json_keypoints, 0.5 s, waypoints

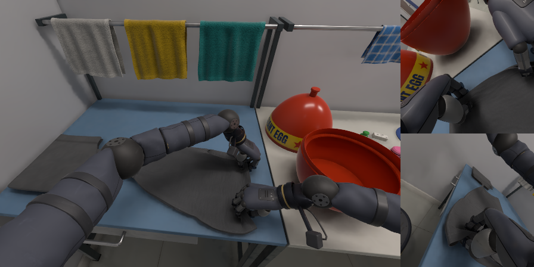R 357 -134 795, 5 19 -98, 24 95 20, 2, tips 16 42 121, 21 60 125, 4 59 124, -13 57 122, -28 59 110. L 529 -162 795, 1 12 -99, 10 99 12, 0, tips 15 -45 121, 20 -59 124, 4 -56 124, -12 -54 122, -28 -56 109. Base. Head 0 42. Camera 132 0 1328, 74 0 -67, 0 -100 0
{"right": {"points": [351.2, -156.8, 912.3, 354.7, -144.9, 792.4, 360.0, -123.5, 796.8], "thumb": [15.5, 42.1, 121.4], "index": [20.9, 59.7, 124.8], "middle": [4.2, 59.3, 124.0], "ring": [-12.9, 57.3, 122.0], "little": [-27.7, 58.7, 109.6]}, "left": {"points": [527.2, -176.6, 914.4, 529.6, -152.2, 796.5, 527.5, -171.9, 794.1], "thumb": [15.4, -45.2, 120.7], "index": [20.3, -59.3, 124.5], "middle": [4.2, -56.1, 123.9], "ring": [-12.5, -54.5, 121.8], "little": [-27.8, -56.0, 109.5]}, "base": [0.0, 0.0, 0.000], "head": [0.000, 0.734]}

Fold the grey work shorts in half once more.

{"right": {"points": [352.2, -153.2, 914.8, 354.9, -142.3, 794.9, 359.7, -123.2, 798.4], "thumb": [19.1, 67.6, 108.3], "index": [19.9, 41.7, 117.8], "middle": [4.6, 51.6, 120.8], "ring": [-12.8, 55.8, 121.9], "little": [-27.7, 56.7, 109.6]}, "left": {"points": [528.6, -172.8, 916.0, 530.9, -149.6, 797.8, 528.9, -169.4, 795.6], "thumb": [19.3, -69.9, 108.2], "index": [19.4, -39.8, 117.2], "middle": [4.6, -47.9, 121.0], "ring": [-12.5, -52.4, 121.8], "little": [-27.1, -53.7, 109.4]}, "base": [-0.1, 0.0, 0.000]}
